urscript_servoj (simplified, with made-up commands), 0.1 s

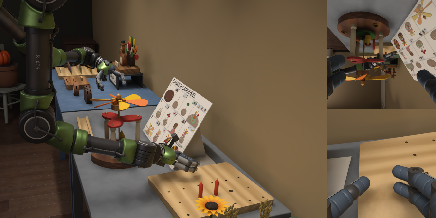R joints 33 -13 86 80 -42 12, 520 -419 69, 77 -49 -41, -53 -85 1, 28, tips 0 -23 146, 12 22 147, -12 22 146. L joints 15 41 43 71 -83 151, 661 166 221, -33 -79 -51, 90 -43 9, 90, tips 0 54 145, 12 -53 146, -12 -53 146. Torso joints 705. Base. Camera -493 -1123 685, 73 61 -32, 65 -76 3
right: servoj([0.5811, -0.2204, 1.5067, 1.4039, -0.7287, 0.2009])
right: rq_move(198)
right: set_thumb([0.000, -0.023, 0.146])
right: set_index([0.012, 0.022, 0.147])
right: set_middle([-0.012, 0.022, 0.146])
left: servoj([0.2532, 0.7119, 0.7429, 1.2387, -1.4435, 2.6293])
left: rq_move(72)
left: set_thumb([0.000, 0.054, 0.145])
left: set_index([0.012, -0.053, 0.146])
left: set_middle([-0.012, -0.053, 0.146])
set_torso([0.705])
set_base([0.000, 0.000, 0.0000])

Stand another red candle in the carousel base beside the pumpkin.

right: servoj([0.5025, -0.2231, 1.5055, 1.4650, -0.4667, 0.2156])
left: set_thumb([0.000, 0.055, 0.145])
set_base([0.000, 0.000, -0.0003])
